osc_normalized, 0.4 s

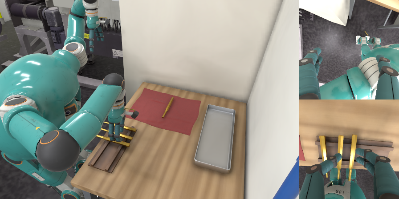R 387 -132 942, 0 0 -100, -10 -100 0, 33, tips 0 -26 146, 12 24 147, -12 25 147. L 170 328 1111, 0 -1 -100, 0 -100 1, 126, tips 0 75 145, 12 -74 147, -12 -74 147. Base. Camera 577 -738 1583, -9 79 -60, 99 12 1

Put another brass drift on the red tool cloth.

[0.002, -0.035, 0.003, 0.002, -0.001, -0.160, 0.44, 0.000, 0.006, 0.000, 0.000, 0.000, 0.000, 0.000, 0.000, 0.000, 0.000, 0.000, 0.000, 0.000, 0.000, 0.000, -1.00, 0.000, 0.000, 0.000, 0.000, 0.000, 0.000, 0.000, 0.000, 0.000, 0.000, 0.000, 0.000]
